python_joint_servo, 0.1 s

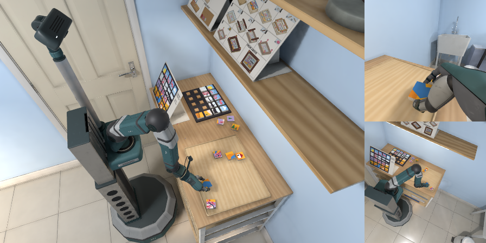R joints 45 46 135 -53 54, 423 -316 61, 64 5 -77, 8 -100 0, 29, tips 15 16 124, 15 77 125, 7 44 68. Torso joints 677. Base. Camera 178 -784 1227, 19 62 -76, 93 -35 -6
arm.servo_j([0.791, 0.810, 2.354, -0.930, 0.943])
arm.gripper.move(0.029)
arm.move_thumb(0.015, 0.016, 0.124)
arm.move_index(0.015, 0.077, 0.125)
arm.move_middle(0.007, 0.044, 0.068)
torso.move(0.677)
base.move(0.000, 0.000, 0.000)

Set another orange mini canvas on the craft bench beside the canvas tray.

arm.servo_j([0.673, 0.803, 2.390, -0.959, 0.946])
arm.gripper.move(0.015)
arm.move_thumb(0.015, 0.021, 0.124)
arm.move_index(0.016, 0.071, 0.124)
arm.move_middle(0.007, 0.043, 0.067)
